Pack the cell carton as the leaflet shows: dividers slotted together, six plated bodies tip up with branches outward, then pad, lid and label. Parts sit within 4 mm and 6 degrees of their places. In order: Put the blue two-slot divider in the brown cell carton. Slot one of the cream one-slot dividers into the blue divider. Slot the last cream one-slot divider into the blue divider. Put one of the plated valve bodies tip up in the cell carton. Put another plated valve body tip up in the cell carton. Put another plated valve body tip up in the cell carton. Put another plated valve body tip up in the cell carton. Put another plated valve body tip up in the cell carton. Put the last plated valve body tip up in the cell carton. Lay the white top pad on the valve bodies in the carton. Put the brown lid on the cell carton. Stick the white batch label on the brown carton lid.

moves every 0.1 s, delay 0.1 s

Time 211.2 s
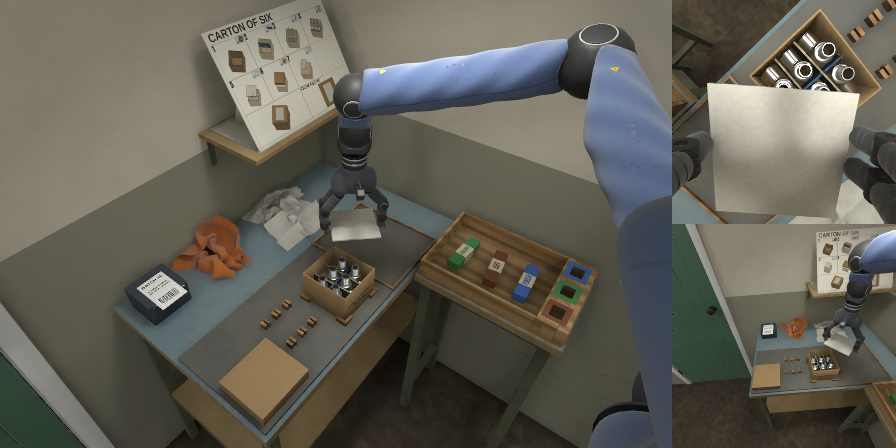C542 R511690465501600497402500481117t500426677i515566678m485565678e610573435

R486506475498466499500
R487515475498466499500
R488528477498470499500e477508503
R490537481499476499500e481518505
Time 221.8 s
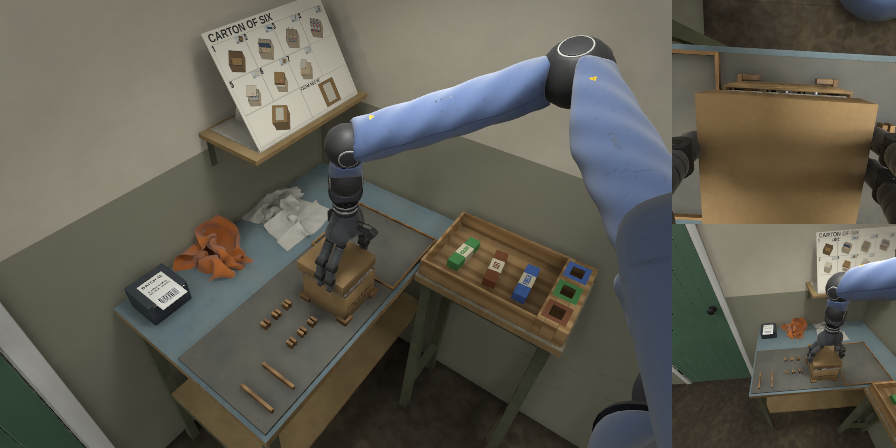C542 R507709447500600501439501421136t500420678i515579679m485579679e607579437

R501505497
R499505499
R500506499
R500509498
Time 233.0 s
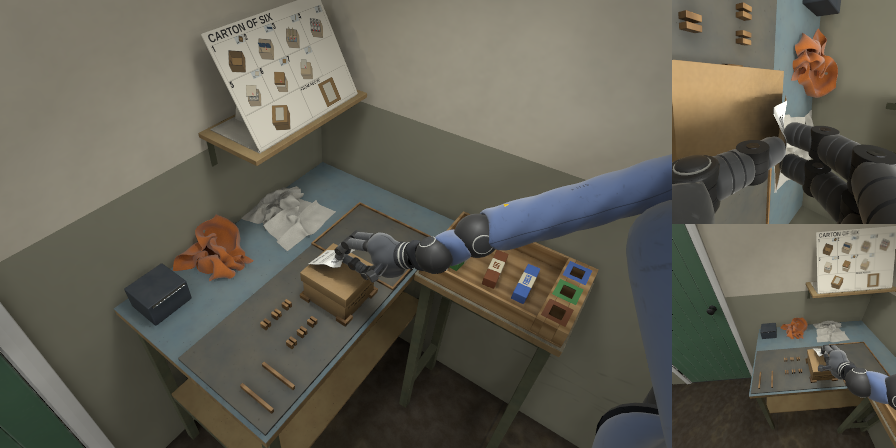C542 R508702447435557550455418535000t500490675i515509677m485507677e670614420

R505502496494501491500t500507497i500493497m500494498
R503500498496501494500t500508497i500492497
Rm500493497
Rt500506497i500493497m500494497
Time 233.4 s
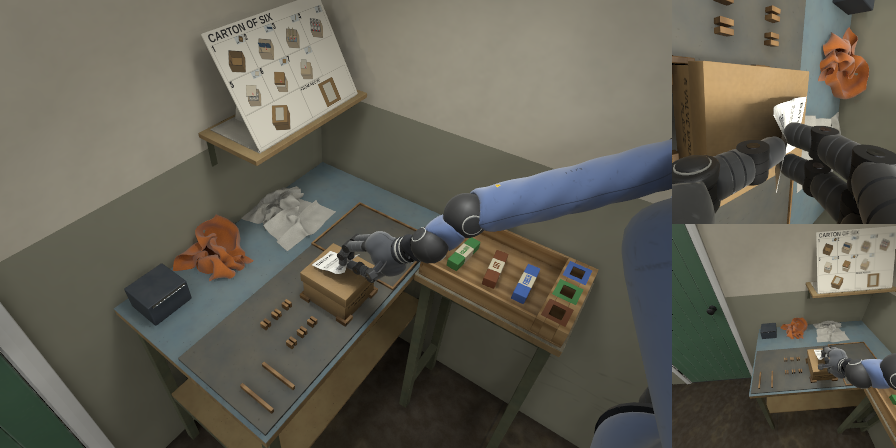C542 R510704445441567545447426541000t500490675i515509677m485507678e667611422

Rt500505498i500494497m500496498
hold
hold
R500497497500499500500i500495498
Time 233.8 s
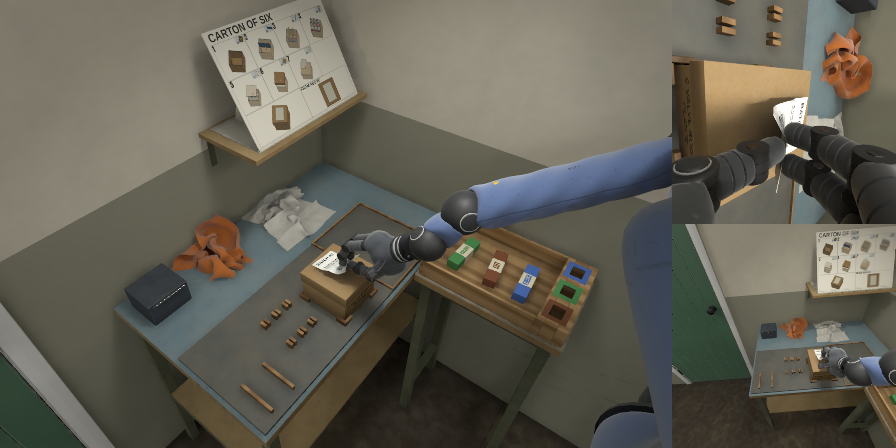C542 R510704445442568545447426542000t500490675i515509677m485507678e666611422

R501496496500497500500
R502497496501497500500
R502499497501497500500
R500500497
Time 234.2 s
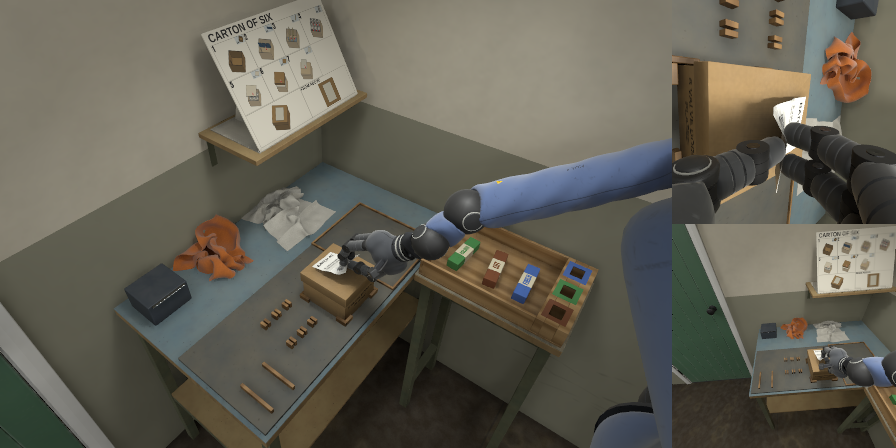C542 R511703444440567543445426539000t500490675i515509677m485507678e668611421

hold
hold
hold
R501500498498500498500
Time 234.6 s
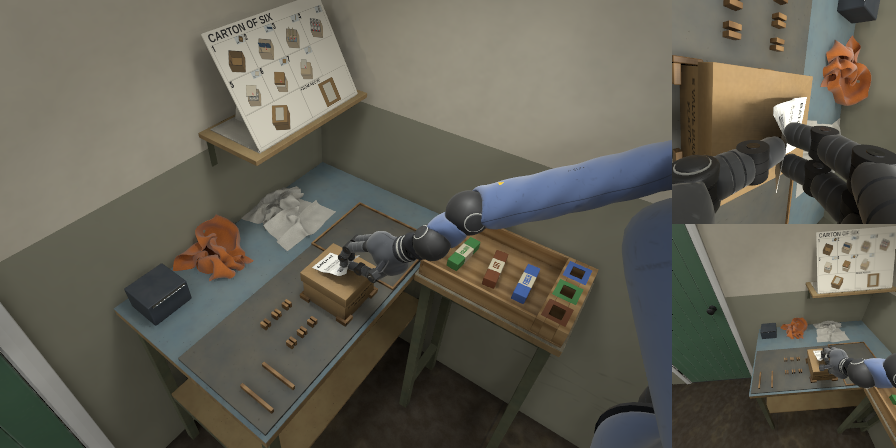C542 R510703444440567543445426539000t500490675i515509677m485507678e668611421

R501501498497499496500
R499502499495499493500i500494497m500495498e485488508
R499503500493500491500
R498501501493501490500t500506498
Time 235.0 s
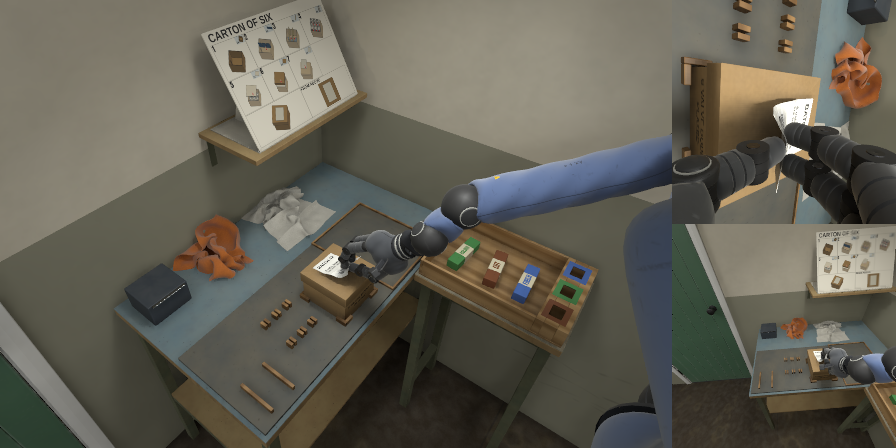C542 R511705444443573539440431541000t500490675i515509677m485507678e665608423

R499500500495501491500t500507497i500493497m500494497
R499499499497500495500t500508497i500492497m500493497
R500498498499500498500t500506497i500493497m500494497
Rt500504498i500494497m500496498
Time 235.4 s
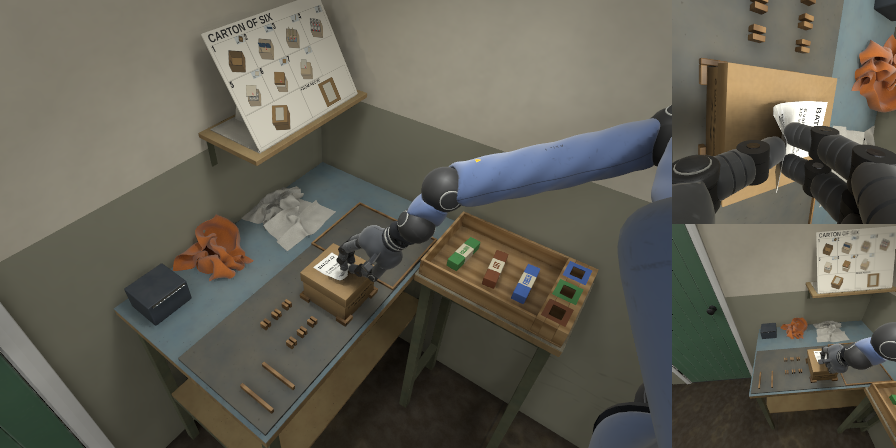C542 R511706444452581533433442547000t500490675i515509677m485507678e657604427

hold
R499499499i500494498
Ri500495498
R499499499
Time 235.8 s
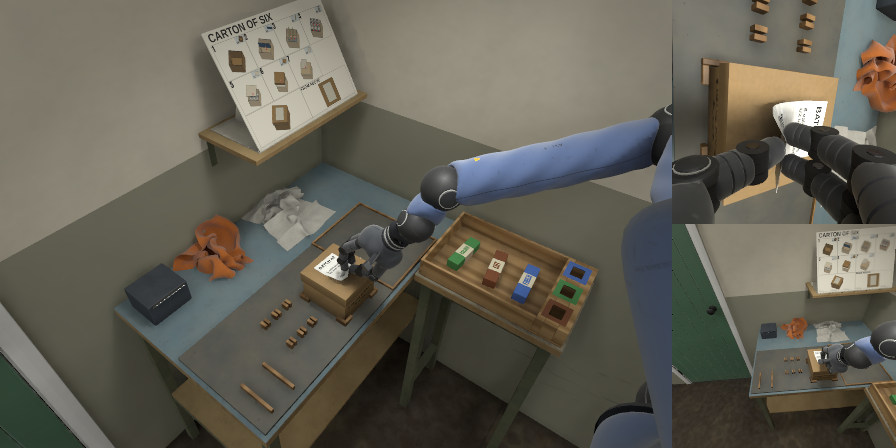C542 R511706444452582533433442547000t500490675i515509677m485507677e656604427

hold
hold
R499498499498498497500
R498497500496496494500
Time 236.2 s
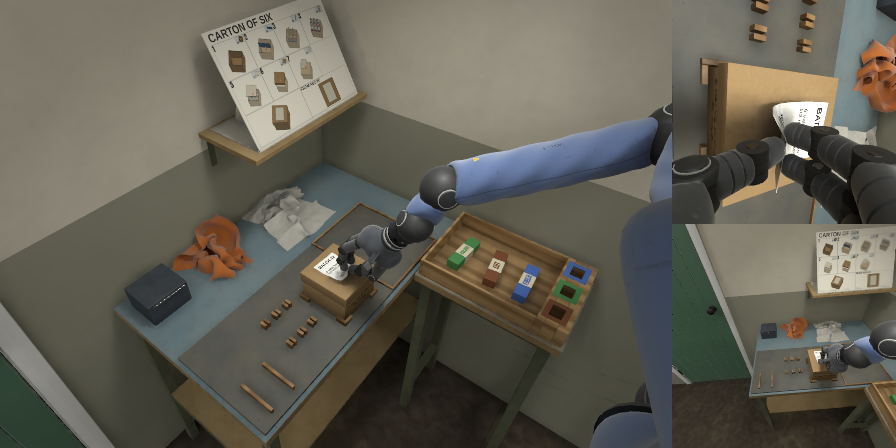C542 R511706444453582532433443547000t500490675i515509677m485507677e655603428

R496497502494497491500t500505498i500494497m500495498
R496498502493499489500m500496499
Rt500506498m500495498
R499498499499501497500t500507497i500493497m500494497
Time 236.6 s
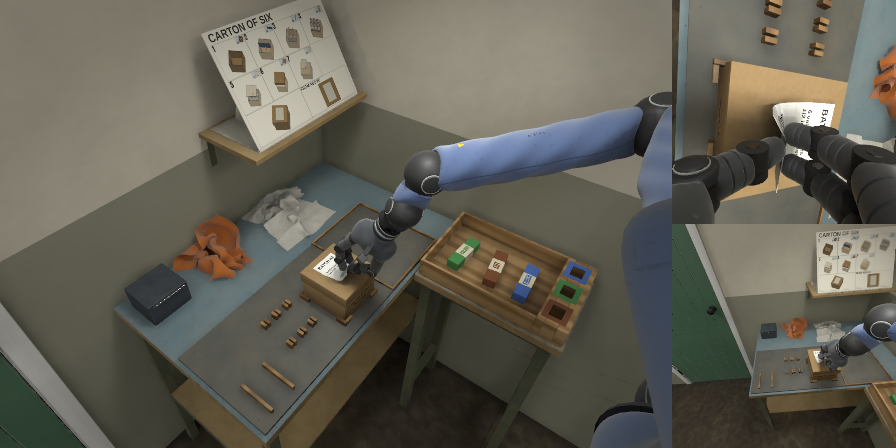C542 R509706445462590523424456548000t500490675i515508677m485507678e646599431

Rt500506498i500494498m500494498
R500498498t500505498i500495498m500496498
hold
hold
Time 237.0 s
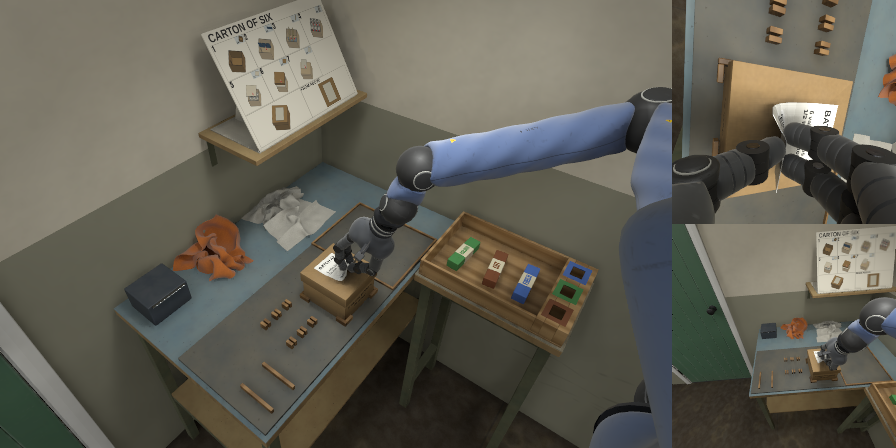C542 R510706445464590523424457549000t500490675i515509677m485507678e645599431

R497500500497499495500
R495500502494498490500
R494500503493499488500i500494497m500495498
R495501502493500489500t500506498i500493497m500494498e463490509
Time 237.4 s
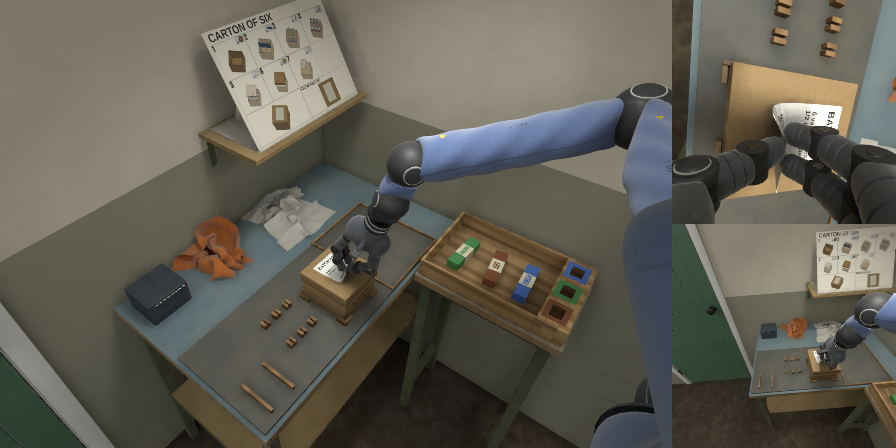C542 R508707446472594517420467550000t500490675i515509677m485507677e634596435

R497500500496500493500t500507497m500493497e477492505
Rt500508496i500492496
R502499499t500504498i500494497m500496498
Rt500505498m500495498
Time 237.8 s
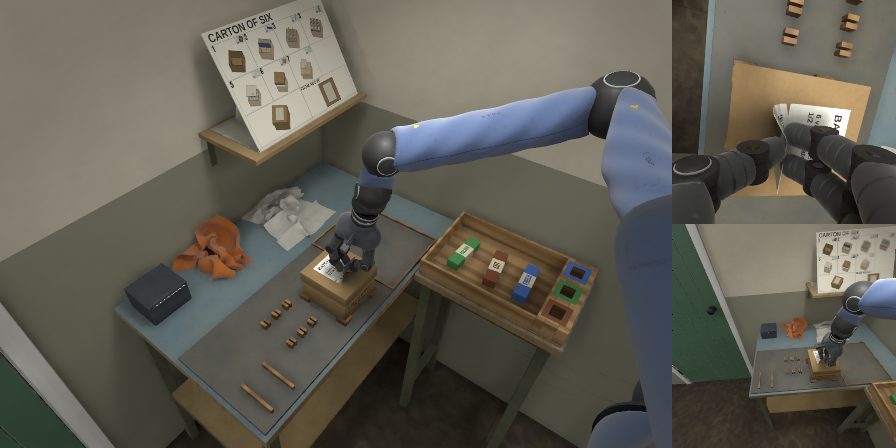C542 R508708446480597512417477551000t500490675i515508677m485507677e629594436

Rt500506498
R499498500t500505499i500495498m500496499
R500498501
Rm500495498
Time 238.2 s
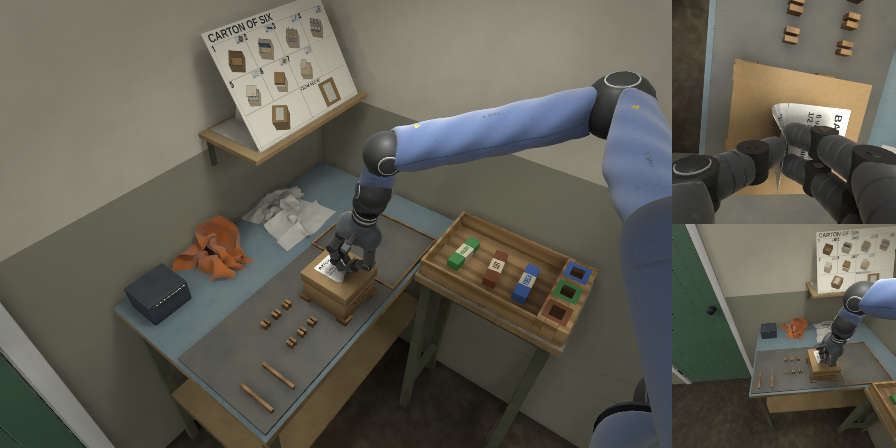C542 R508707447480597512417477551000t500490675i515509677m485507678e628594436

Rt500505498i500494498
Rt500506497i500493497m500493497
R500499499t500507497i500492497
Rt500508496i500491496m500492496
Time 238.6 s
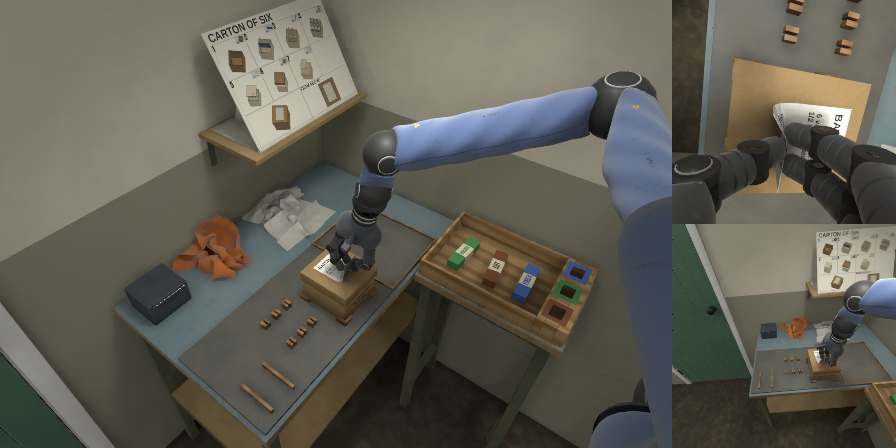C542 R508707447480597512417477551000t500490676i515509677m485507678e629594436

R499500498t500504498i500494497m500495498
R499501498
R500502499
R500503499t500506498i500493497m500494498
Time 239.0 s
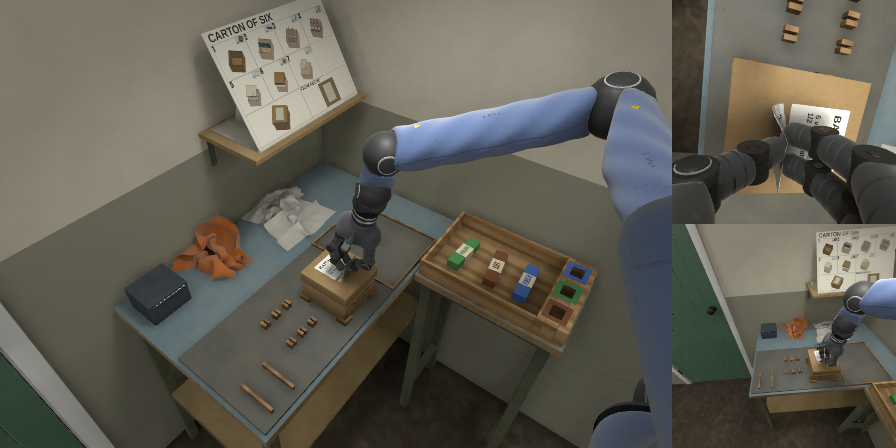C542 R508708447480597513417477551000t500490675i515509677m485507678e628594436

R500503499t500507497i500492496m500493497
hold
Rt500507497
hold
Rt500505498i500494498m500495498
R500501499t500502499i500498499m500498499
R499500499t500499500i500501500m500501500
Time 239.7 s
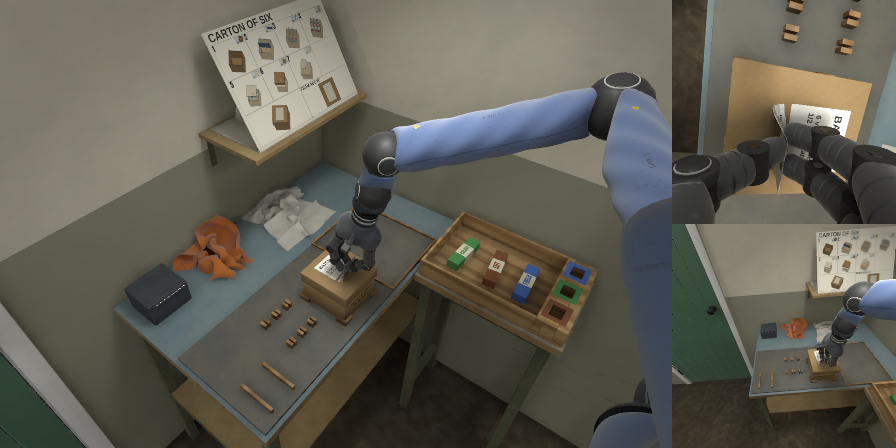C542 R508708447480597513417477551000t500491675i515509677m485507678e628594436

R498499500t500498500i500502500m500502500
R498498500t500499500i500501500m500501500
R498498500499500499500t500497501i500501500m500501500
R497498500t500495501i500504500m500504500
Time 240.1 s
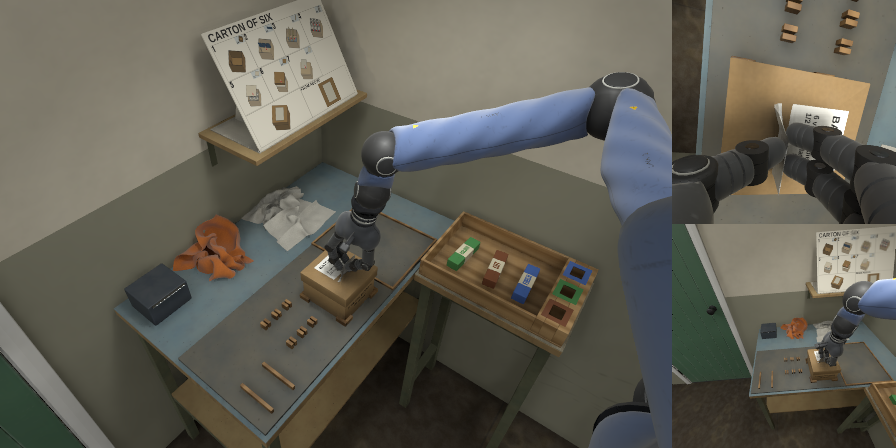C542 R507708448480597512417477551000t500490674i515511677m485509678e627594436

R496498501499500498500t500487501i500510500m500511500
R496498501498500496500t500489502i500505501m500507500
R496499501498500496500t500483502i500509501m500510500
R496500501498500495500t500486502i500505501
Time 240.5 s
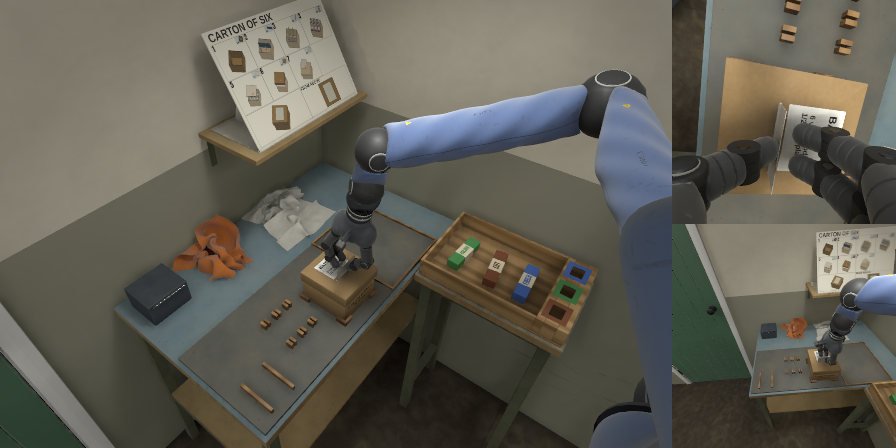C542 R506707449484598510416482552014t500481675i515518677m485517678e622593437

R497500501497500494500t500483502i500507501m500508501
R496501502496500494500t500486501i500506500m500506500
R495502502496500493500t500488501i500506500m500506500e474494503
R496502502496500493500t500490501i500506500m500506500e469487501
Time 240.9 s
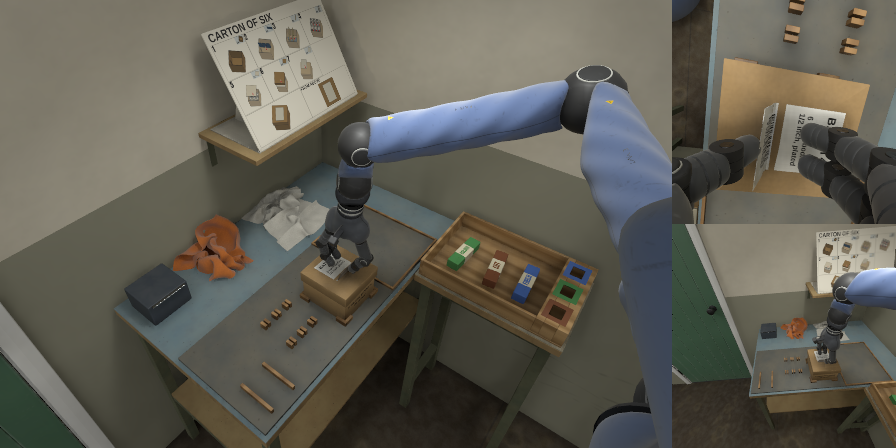C542 R504707449492600505415490552036t500466676i515525678m485525678e615592438

R495501502496500492500t500494501e467484500
R495501502495500492500t500496500i500505500m500505500e463484499
R495501503495500492500t500499500i500504500m500504500e464488499
R496501502496500492500t500502500
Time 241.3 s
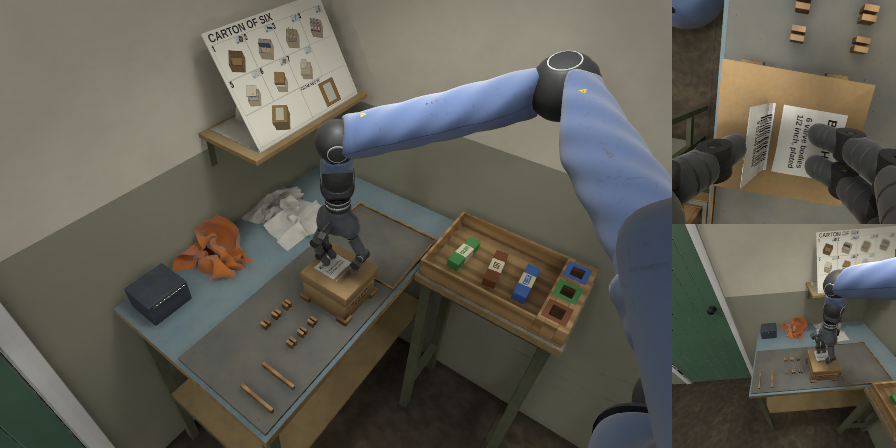C542 R503708450503600497415504553052t500456677i515531678m485531678e600584438

R497502501496500493500t500504500e470500499
R497502501497500494500t500506500e471497498
R498501500498500495500t500507500e476494497
R499501499499500497500t500506500
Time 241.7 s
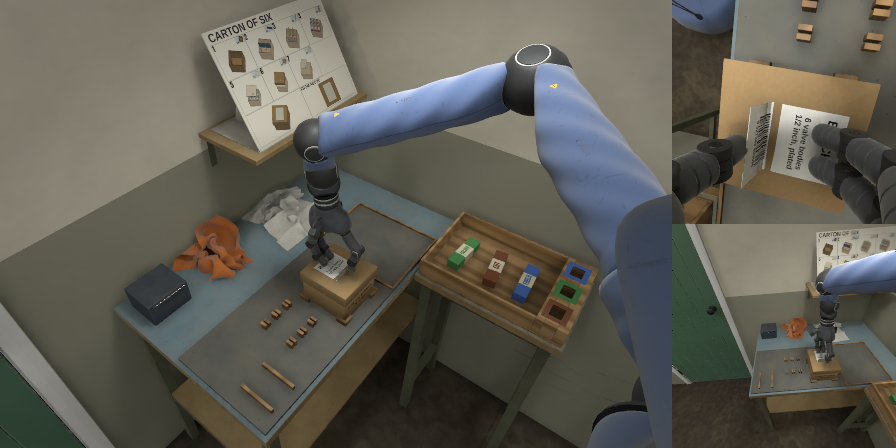C542 R501709452514599491416517552053t500458677i515533678m485533678e587581437

Rt500505500e492499499
hold
Rt500502501
R500500498500500500500
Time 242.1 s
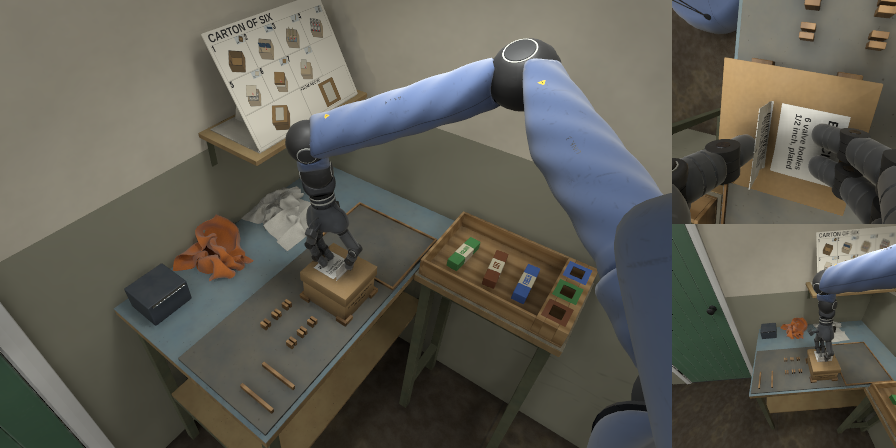C542 R501709452517598489417520552045t500466676i515533678m485533678e583579436

hold
R500500498500500499500
R500502498497500495500t500498500e476497496
R499503498494500492500e458494492
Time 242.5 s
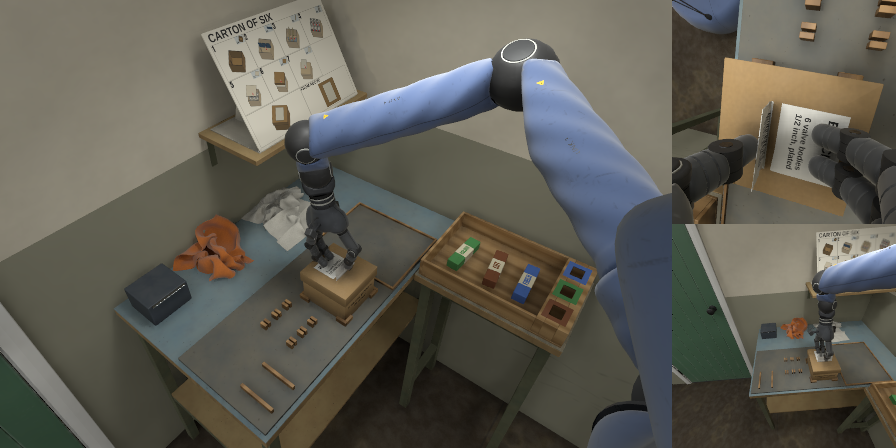C542 R501710452518598489417521552044t500467677i515533678m485533678e582579436

R497501499496500494500t500497500
R499500499
hold
hold
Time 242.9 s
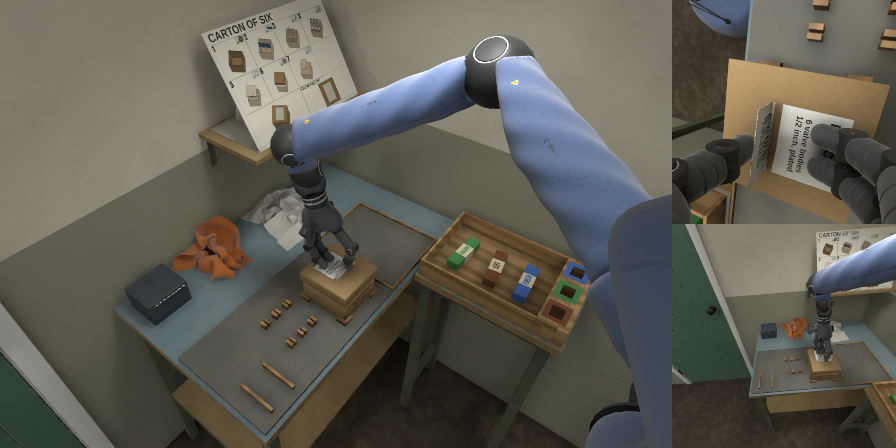C542 R501710452526595483419531550046t500464677i515532678m485532678e571577434

Ri500502501m500502501
R500500498500500499500
R500500498499500498500
R500501498499500497500
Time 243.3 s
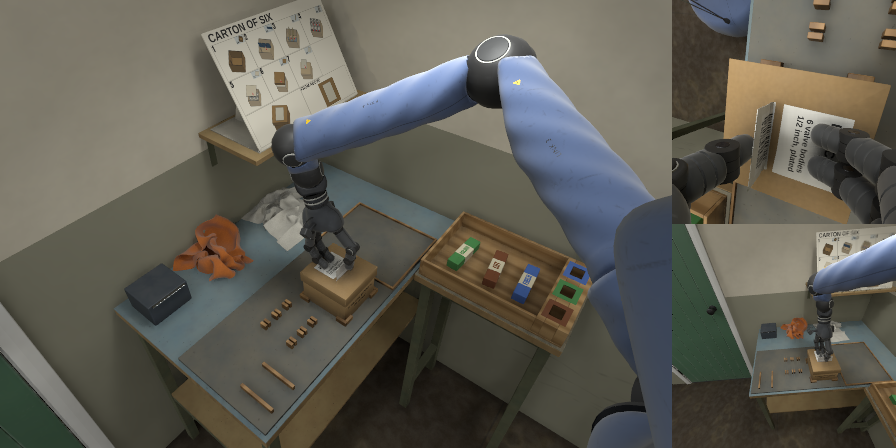C542 R501710452526595484419531550046t500464677i515532678m485532678e570577433

R500501498499500497500i500503501m500503501
hold
Rt500501500
Ri500504501m500504501
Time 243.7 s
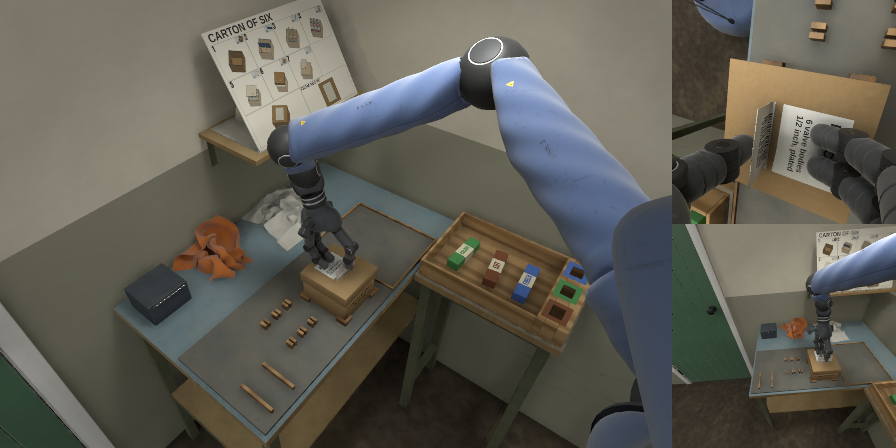C542 R501710452528594483420533550046t500464677i515532678m485532678e568577433

hold
Rt500501500i500504501m500504501
R500502498499500498500i500504501m500504501
R500503498498500497500i500505501m500505501
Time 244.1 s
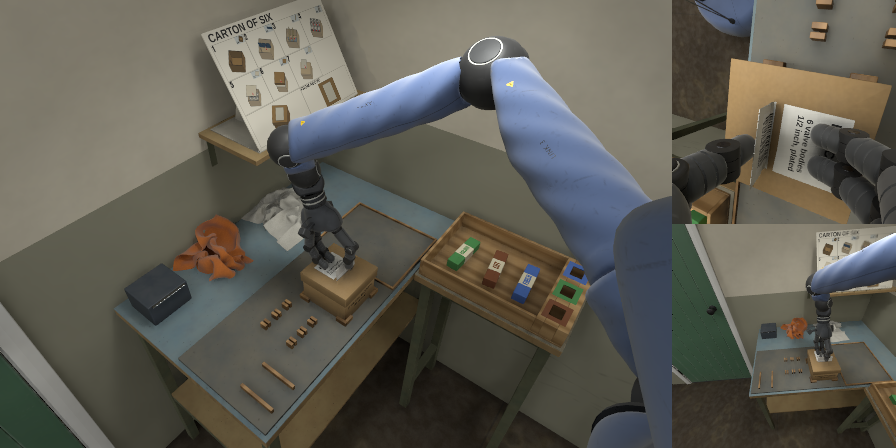C542 R501710452529594482420534550046t500465677i515532678m485533678e567577433

hold
hold
hold
hold
R502502497i500506502m500506502
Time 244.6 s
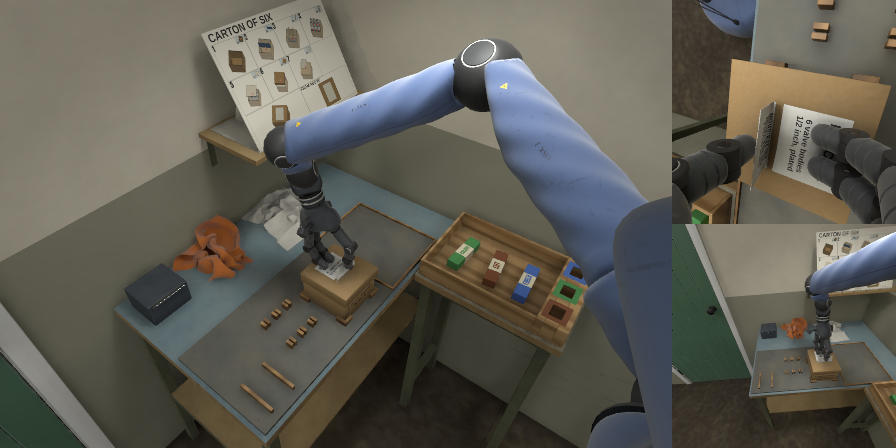C542 R501710452530593481421536550045t500465677i515532678m485533678e566578433

R504502496500501500500
R507501494501502502500
R511501492502503503500
R515501489502503503500
